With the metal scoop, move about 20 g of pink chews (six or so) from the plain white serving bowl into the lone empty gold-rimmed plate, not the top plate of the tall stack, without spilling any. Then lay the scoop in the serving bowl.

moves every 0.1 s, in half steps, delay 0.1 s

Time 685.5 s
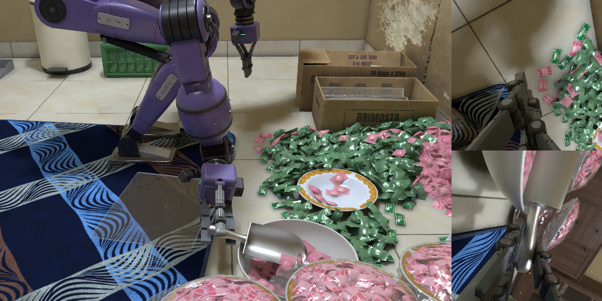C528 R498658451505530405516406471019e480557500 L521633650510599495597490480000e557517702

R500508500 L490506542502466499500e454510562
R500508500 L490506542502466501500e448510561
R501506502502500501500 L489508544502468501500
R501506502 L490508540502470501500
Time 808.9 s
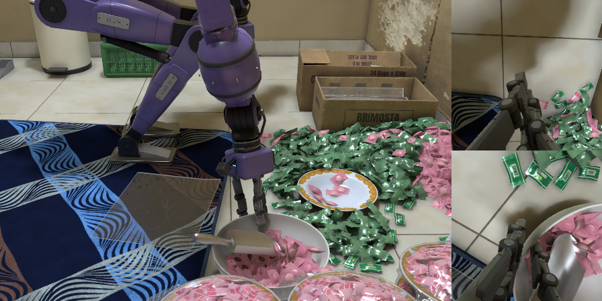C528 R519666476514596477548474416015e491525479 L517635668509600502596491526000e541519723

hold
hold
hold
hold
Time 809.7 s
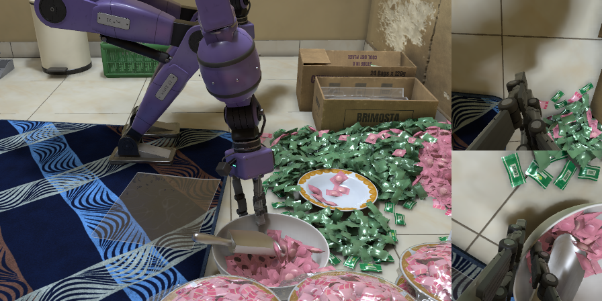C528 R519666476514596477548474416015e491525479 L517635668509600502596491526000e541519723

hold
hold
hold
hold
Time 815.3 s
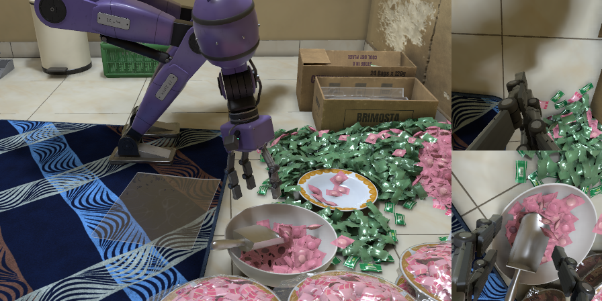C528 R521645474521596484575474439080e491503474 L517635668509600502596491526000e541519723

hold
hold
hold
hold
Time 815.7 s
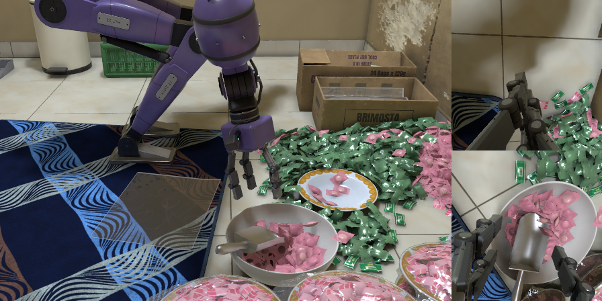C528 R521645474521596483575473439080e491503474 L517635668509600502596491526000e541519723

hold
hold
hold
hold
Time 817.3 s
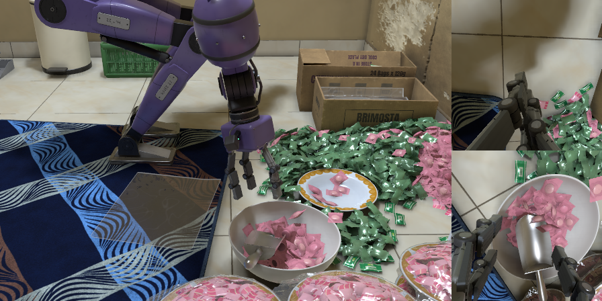C528 R521645474521596483575473439080e491503474 L517635668509600502596491526000e541519723

hold
hold
hold
hold
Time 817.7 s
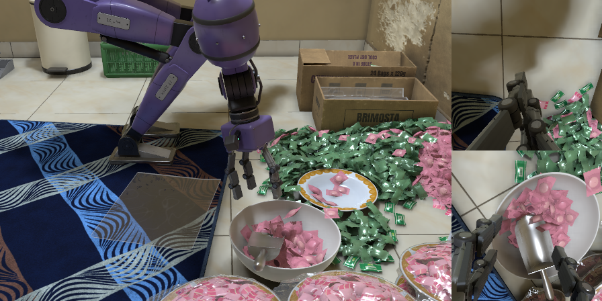C528 R521645474521596483575473439080e491503474 L517635668509600502596491526000e541519723

hold
hold
hold
hold
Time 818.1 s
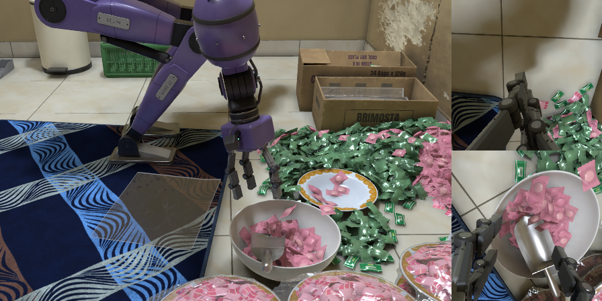C528 R521645474521596483575473439080e491503474 L517635668509600502596491526000e541519723

hold
hold
hold
hold
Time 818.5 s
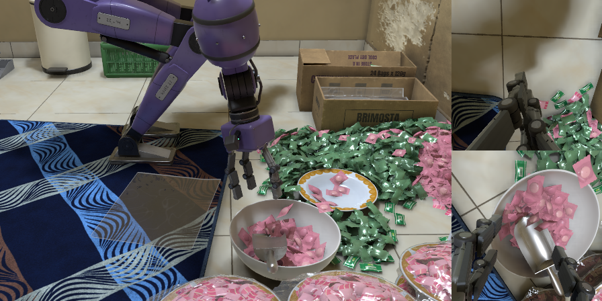C528 R521645474521596483575473439080e491503474 L517635668509600502596491526000e541519723

hold
hold
hold
hold
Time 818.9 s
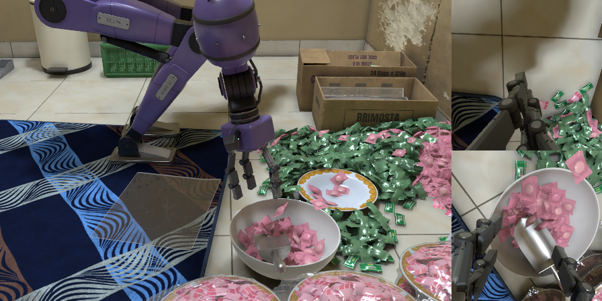C528 R521645474521596483575473439080e491503474 L517635668509600502596491526000e541519723

hold
hold
hold
hold
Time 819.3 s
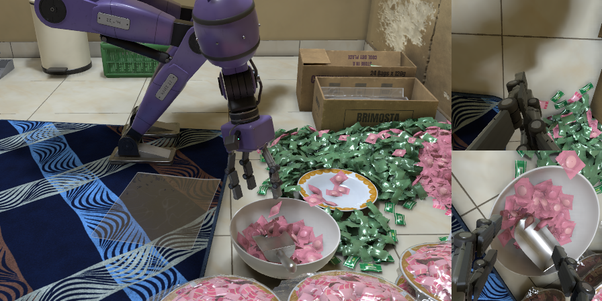C528 R521645474521596483575473439080e491503474 L517635668509600502596491526000e541519723

hold
hold
hold
hold
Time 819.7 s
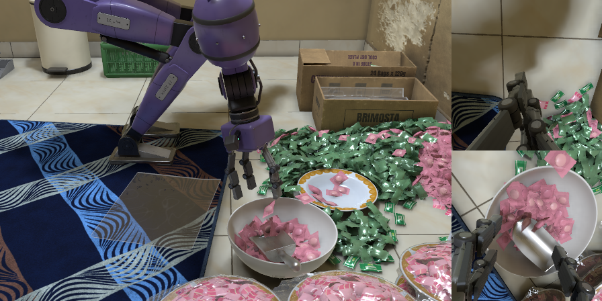C528 R521645474521596483575473439080e491503474 L517635668509600502596491526000e541519723

hold
hold
hold
hold
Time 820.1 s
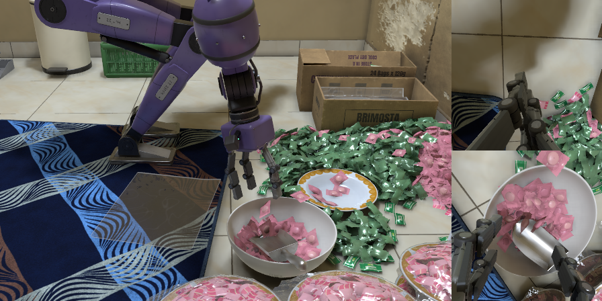C528 R521645474521596483575473439080e491503474 L517635668509600502596491526000e541519723

hold
hold
hold
hold
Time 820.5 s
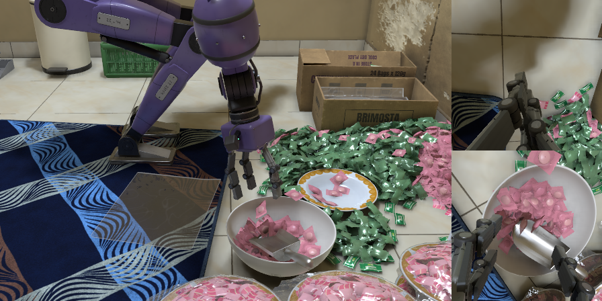C528 R521645474521596483575473439080e491503474 L517635668509600502596491526000e541519723

hold
hold
hold
hold
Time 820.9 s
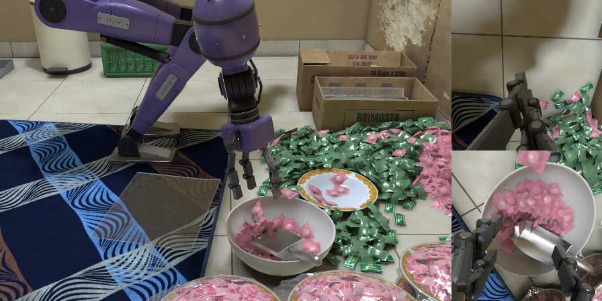C528 R521645474521596483575473439080e491503474 L517635668509600502596491526000e541519723

hold
hold
hold
hold
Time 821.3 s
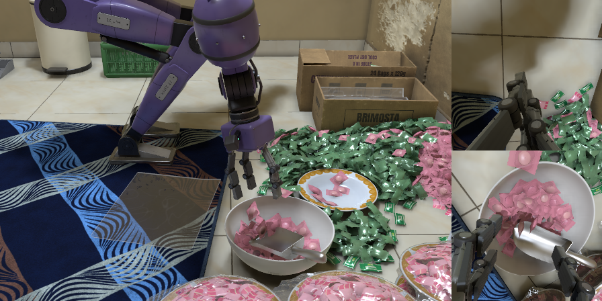C528 R521645474521596483575473439080e491503474 L517635668509600502596491526000e541519723

hold
hold
hold
hold
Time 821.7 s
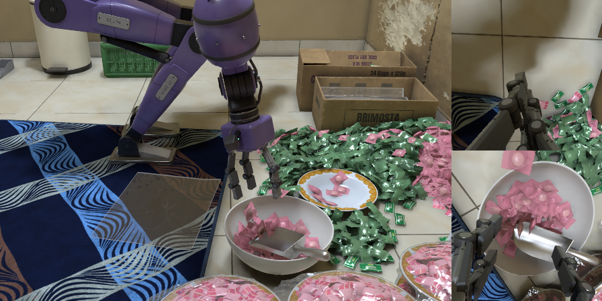C528 R521645474521596483575473439080e491503474 L517635668509600502596491526000e541519723

hold
hold
hold
hold
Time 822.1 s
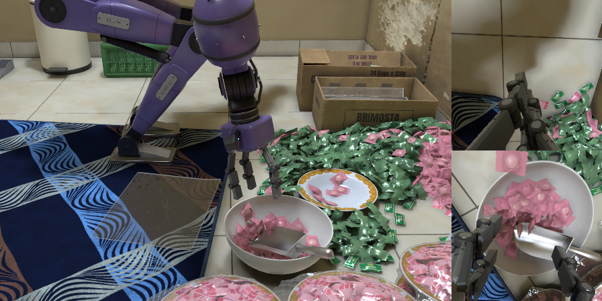C528 R521645474521596483575473439080e491503474 L517635668509600502596491526000e541519723

hold
hold
hold
hold
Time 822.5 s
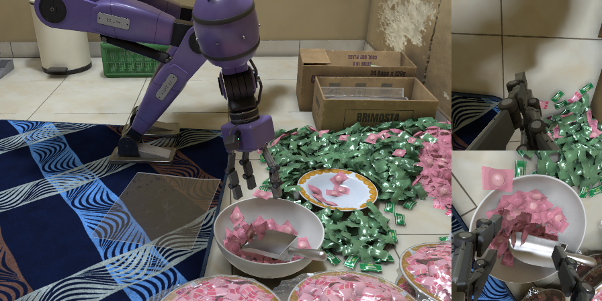C528 R521645474521596483575473439080e491503474 L517635668509600502596491526000e541519723

hold
hold
hold
hold
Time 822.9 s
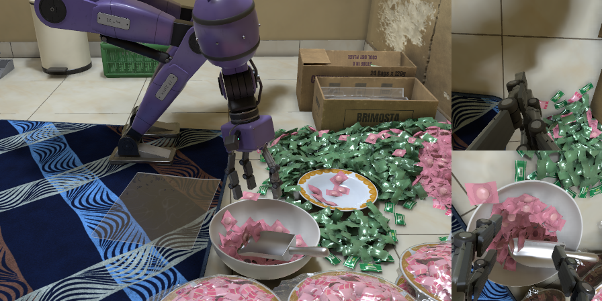C528 R521645474521596483575473439080e491503474 L517635668509600502596491526000e541519723

hold
hold
hold
hold
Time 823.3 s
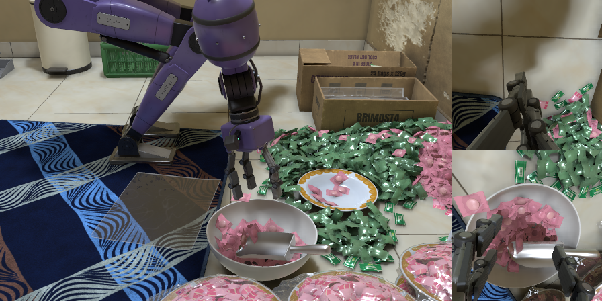C528 R521645474521596483575473439080e491503474 L517635668509600502596491526000e541519723

hold
hold
hold
hold
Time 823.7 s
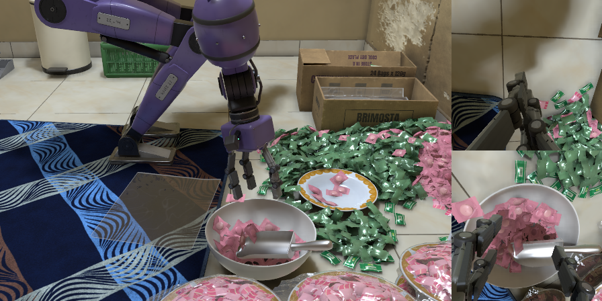C528 R521645474521596483575473439080e491503474 L517635668509600502596491526000e541519723

hold
hold
hold
hold
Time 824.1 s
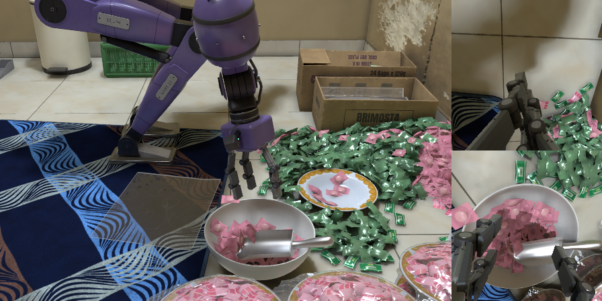C528 R521645474521596483575473439080e491503474 L517635668509600502596491526000e541519723

hold
hold
hold
hold
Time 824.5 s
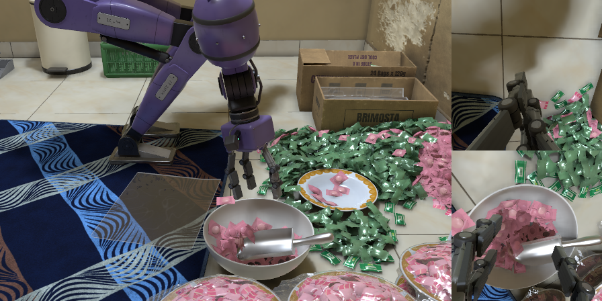C528 R521645474521596483575473439080e491503474 L517635668509600502596491526000e541519723

hold
hold
hold
hold
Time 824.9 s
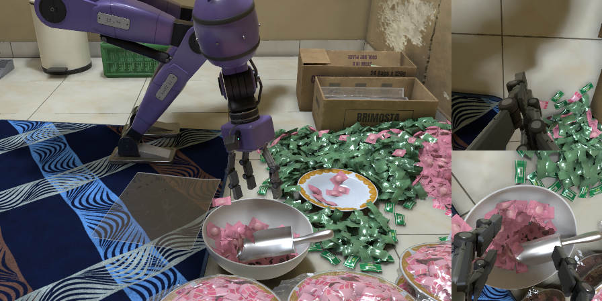C528 R521645474521596483575473439080e491503474 L517635668509600502596491526000e541519723

hold
hold
hold
hold
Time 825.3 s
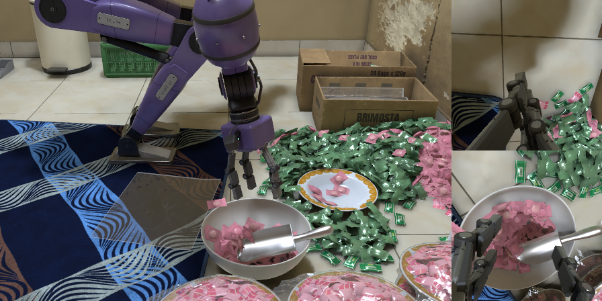C528 R521645474521596483575473439080e491503474 L517635668509600502596491526000e541519723

hold
hold
hold
hold
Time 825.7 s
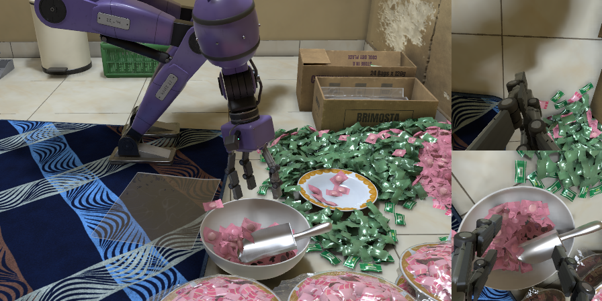C528 R521645474521596483575473439080e491503474 L517635668509600502596491526000e541519723

hold
hold
hold
hold
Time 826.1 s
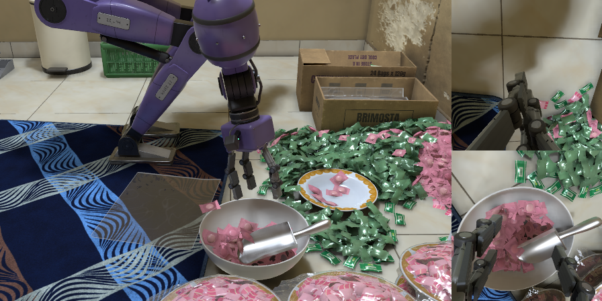C528 R521645474521596483575473439080e491503474 L517635668509600502596491526000e541519723

hold
hold
hold
hold
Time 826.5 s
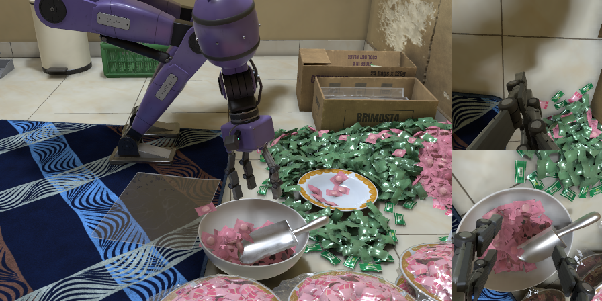C528 R521645474521596483575473439080e491503474 L517635668509600502596491526000e541519723

hold
hold
hold
hold
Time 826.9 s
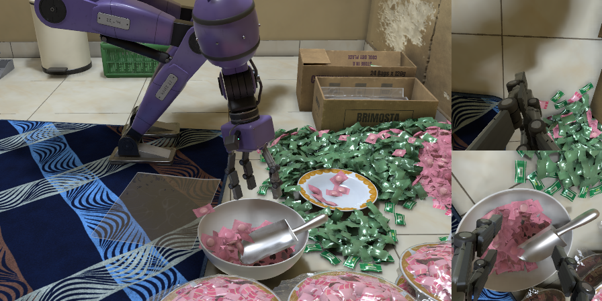C528 R521645474521596483575473439080e491503474 L517635668509600502596491526000e541519723

hold
hold
hold
hold
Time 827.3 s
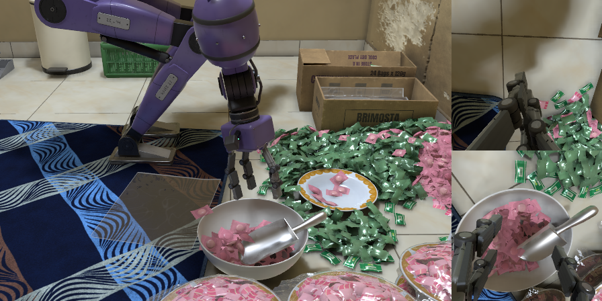C528 R521645474521596483575473439080e491503474 L517635668509600502596491526000e541519723

hold
hold
hold
hold
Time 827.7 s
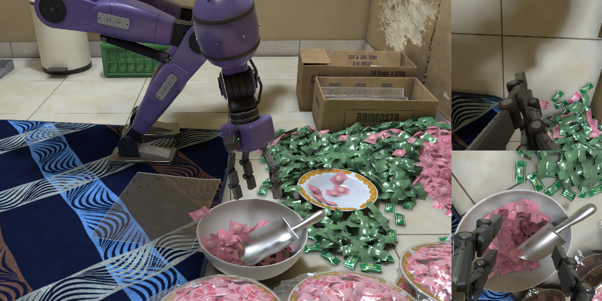C528 R521645474521596483575473439080e491503474 L517635668509600502596491526000e541519723

hold
hold
hold
hold
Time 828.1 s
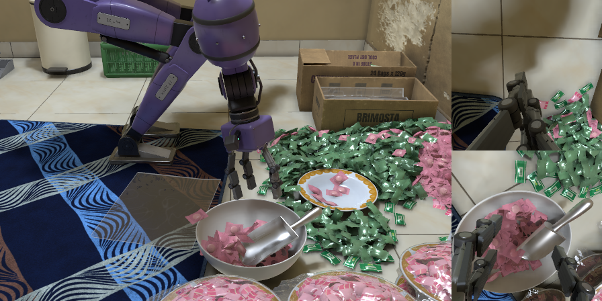C528 R521645474521596483575473439080e491503474 L517635668509600502596491526000e541519723

hold
hold
hold
hold
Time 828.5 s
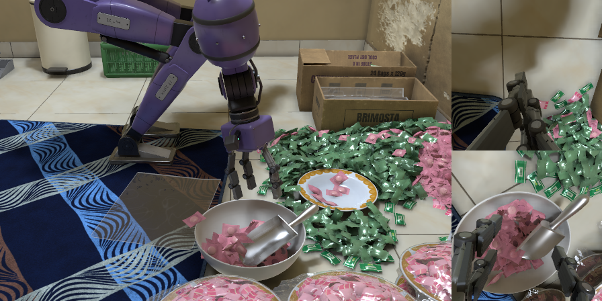C528 R521645474521596483575473439080e491503474 L517635668509600502596491526000e541519723

hold
hold
hold
hold
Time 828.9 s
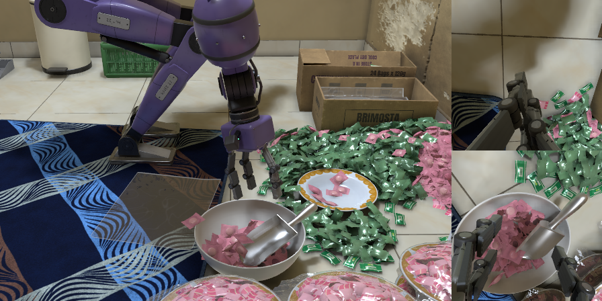C528 R521645474521596483575473439080e491503474 L517635668509600502596491526000e541519723

hold
hold
hold
hold
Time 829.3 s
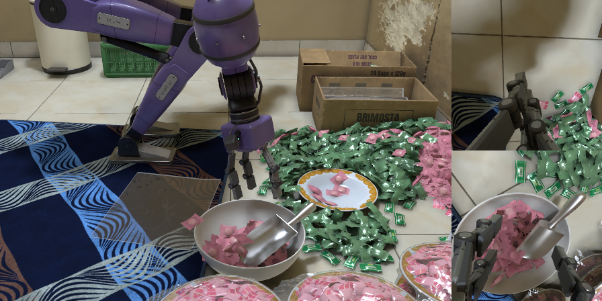C528 R521645474521596483575473439080e491503474 L517635668509600502596491526000e541519723

hold
hold
hold
hold
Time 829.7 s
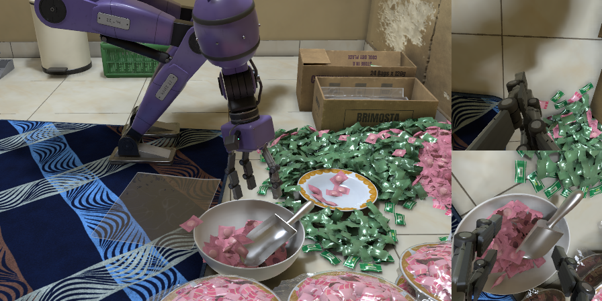C528 R521645474521596483575473439080e491503474 L517635668509600502596491526000e541519723

hold
hold
hold
hold
